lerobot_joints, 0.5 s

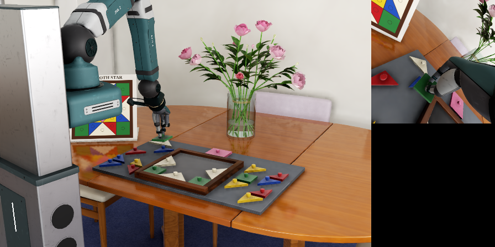R joints -19 57 114 -28 -1, 543 179 795, 1 0 -100, 94 33 1, 2, tips 15 34 125, 16 59 126, 6 44 67. Torso joints 703. Base. Camera -628 -1034 1338, 70 65 -29, 68 -73 -1
{"j1.pos": -18.7, "j2.pos": 56.9, "j3.pos": 113.6, "j4.pos": -27.8, "j5.pos": -0.6, "grip.pos": 2, "thumb_x.pos": 15.1, "thumb_y.pos": 34.1, "thumb_z.pos": 124.6, "index_x.pos": 15.6, "index_y.pos": 58.9, "index_z.pos": 125.9, "middle_x.pos": 6.5, "middle_y.pos": 43.7, "middle_z.pos": 67.0, "t1.pos": 703.1, "forward.pos": 0.0, "left.pos": 0.0, "turn_left.pos": 0.0}

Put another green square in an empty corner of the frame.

{"j1.pos": -7.2, "j2.pos": 60.2, "j3.pos": 115.6, "j4.pos": -33.5, "j5.pos": -14.5, "grip.pos": 0, "thumb_x.pos": 15.4, "thumb_y.pos": 42.2, "thumb_z.pos": 122.7, "index_x.pos": 16.7, "index_y.pos": 52.1, "index_z.pos": 123.7, "middle_x.pos": 6.5, "middle_y.pos": 44.7, "middle_z.pos": 65.0, "t1.pos": 703.1, "forward.pos": 0.3, "left.pos": 0.0, "turn_left.pos": 0.0}
